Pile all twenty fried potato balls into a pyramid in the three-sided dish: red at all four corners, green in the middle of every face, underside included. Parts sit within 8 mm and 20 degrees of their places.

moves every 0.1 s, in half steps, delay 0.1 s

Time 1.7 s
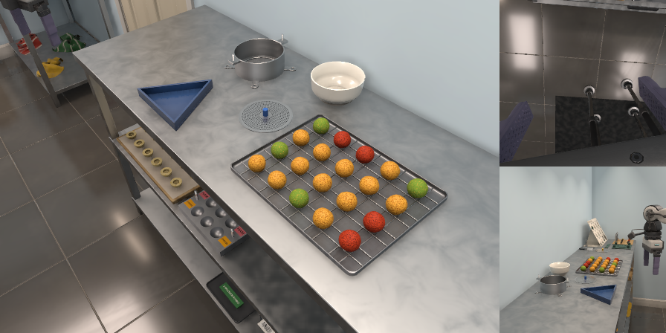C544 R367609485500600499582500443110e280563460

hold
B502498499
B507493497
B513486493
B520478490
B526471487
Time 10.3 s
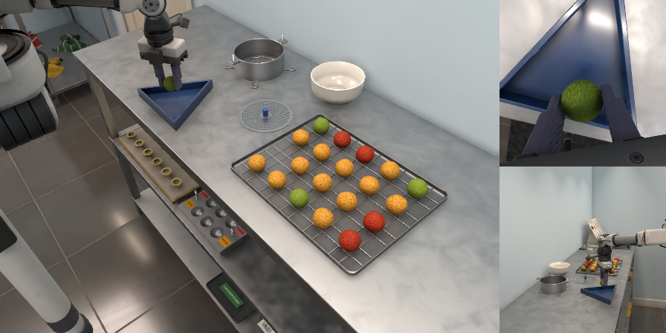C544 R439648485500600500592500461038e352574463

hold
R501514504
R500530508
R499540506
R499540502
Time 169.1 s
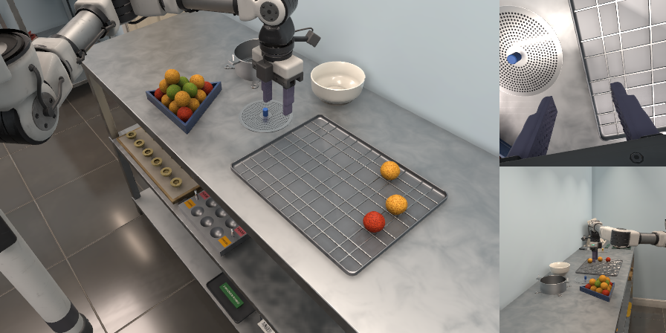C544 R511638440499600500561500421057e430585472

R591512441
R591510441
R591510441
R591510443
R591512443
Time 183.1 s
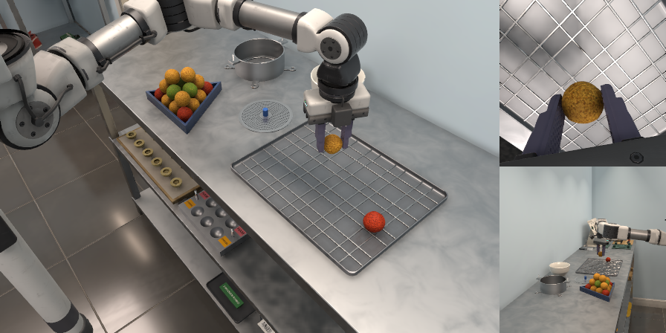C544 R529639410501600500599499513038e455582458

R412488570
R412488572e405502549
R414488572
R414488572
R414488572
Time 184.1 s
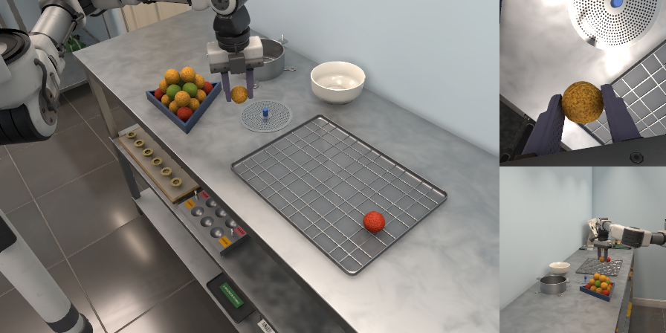C544 R480632449501600500599499513038e394580478

R414486572
R414488570e406512483
R414488570500500502500
R414492570
R422496562
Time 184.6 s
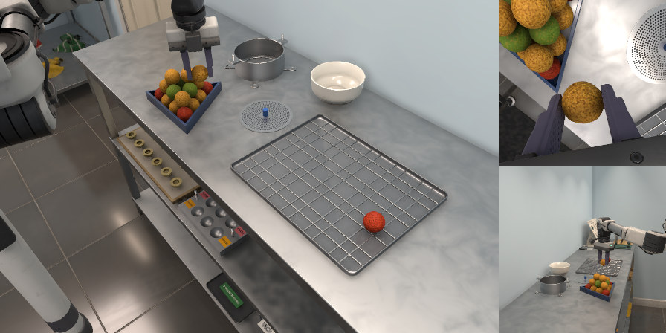C544 R457629468501600500599499513038e367583472

R434504553
R457512537
R476518522
R490512509
hold
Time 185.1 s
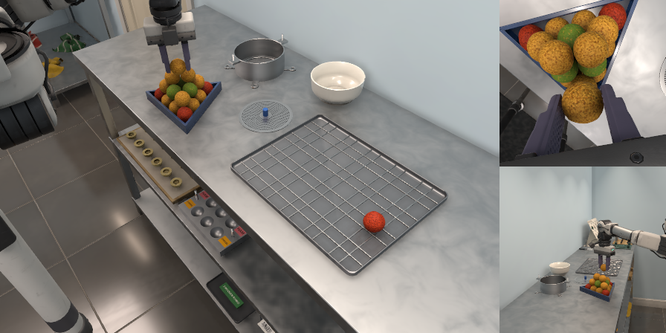C544 R447631477500600500599500513038e358585468

R500500500
hold
R500502500
R500516498
R500530498
R500540498
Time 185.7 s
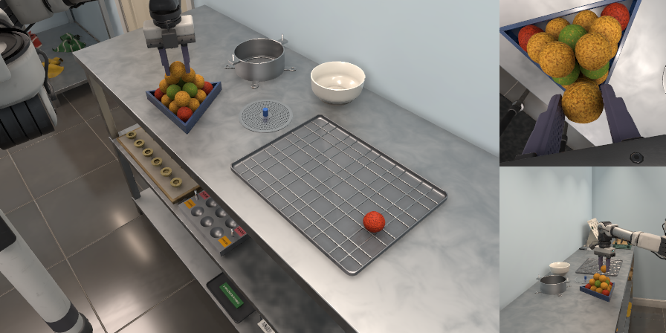C544 R447634477500600500599500513038e357586468

R500540500
R500534500
R500524500500500500510
R500512500500500500509
R500504500
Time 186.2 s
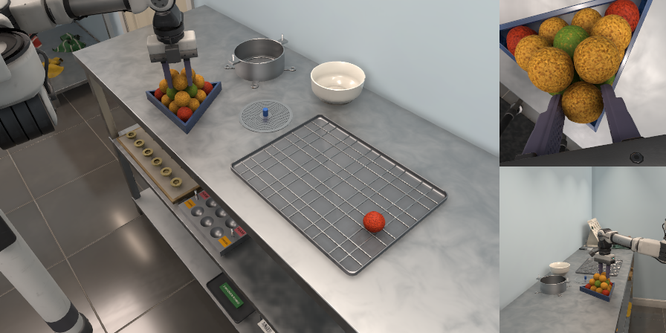C544 R447642477500600500599500513038e356591468

hold
hold
hold
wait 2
R500482500
R503464495
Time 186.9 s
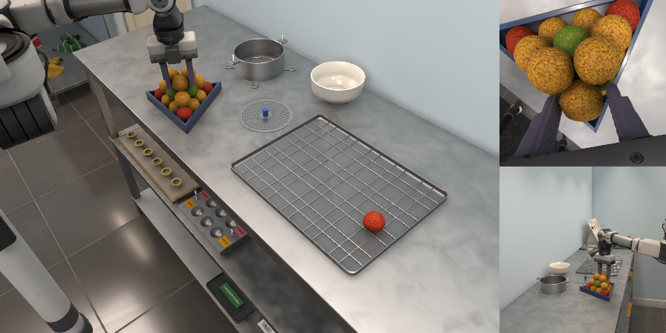C544 R447642477500600500599500513047e356590468

R520452479
R540452460
R560470442
R572490429
R576504422
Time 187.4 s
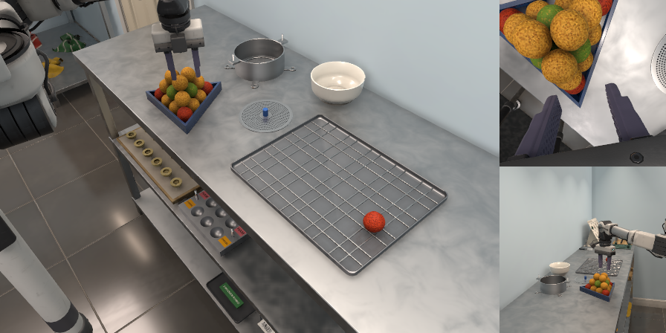C544 R454632469500600500599500513047e364584471

R576510422500498500510
R576512422e595502520
R576512422
R576512422
R576510424
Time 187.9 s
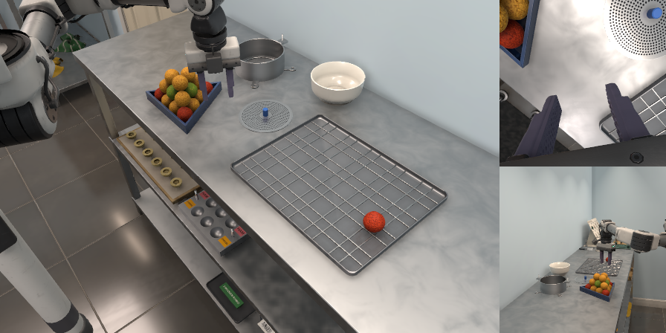C544 R474634448500600500599500514054e389583477

R576510424
R576510422
R576512422
R576510422
R574510423
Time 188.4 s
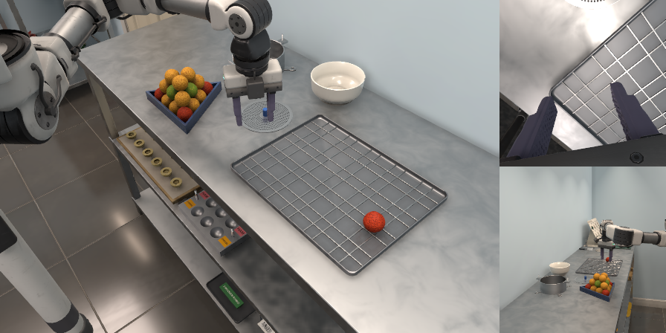C544 R495637427499600500599501514057e418581475

R574510423500502498500
R576510422
R576512422
R576512424
R575510425
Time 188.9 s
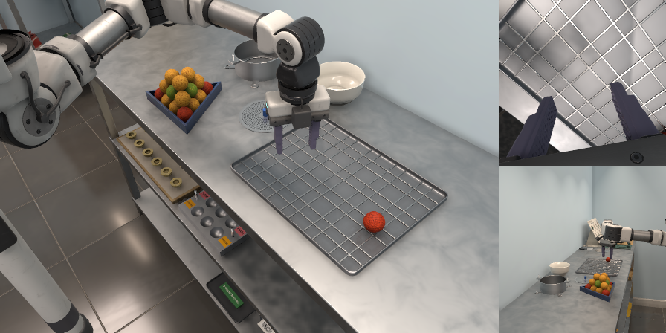C544 R515640407499600500599501514057e445581464

R574510423
R574510423
R575512425e573518425
R573514427
R565520435
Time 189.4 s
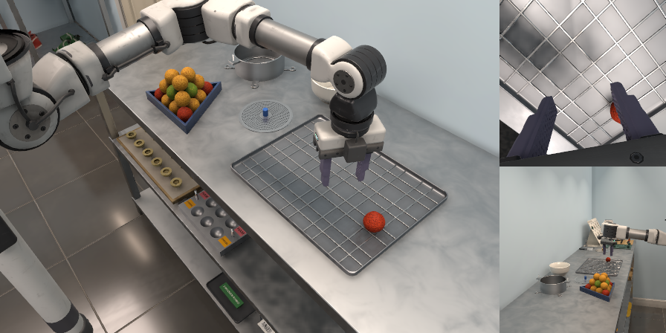C544 R535643386499600500599501514057e467584446

R553522446
R537522464
R520522481
R509514494
hold
